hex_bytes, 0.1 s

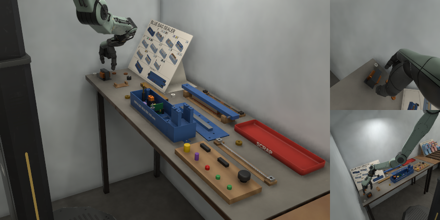R -284 590 1763, -9 99 9, -68 -13 72, 45, tips 19 12 149, 19 100 150, 8 53 89, -14 48 80. Base. Camera 671, 1 43 90, 100 -2 0

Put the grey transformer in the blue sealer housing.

85382185380A80F7D69B0800800800800800800800800800800800800800800800
